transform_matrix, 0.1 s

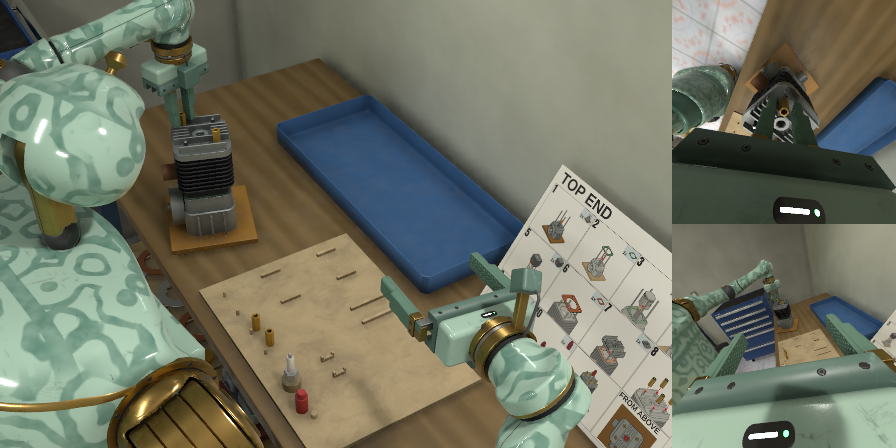R 423 -200 389, 24 97 -7, 97 -24 -9, 110. L 503 510 226, 0 0 -100, 99 15 0, 22. Base. Camera -153 -722 1109, 49 60 -64, 77 -64 -1
right matrix: 0.101 0.966 0.236 0.423 0.047 -0.242 0.969 -0.200 0.994 -0.087 -0.070 0.389; gripper: 0.110
left matrix: -0.151 0.988 0.002 0.503 0.988 0.151 0.000 0.510 0.000 0.002 -1.000 0.226; gripper: 0.022
base: 0.000 0.000 0.000

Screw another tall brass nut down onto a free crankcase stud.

right matrix: 0.101 0.966 0.236 0.423 0.047 -0.242 0.969 -0.199 0.994 -0.087 -0.070 0.389
left matrix: -0.618 0.786 0.002 0.502 0.786 0.618 0.001 0.511 0.000 0.002 -1.000 0.227
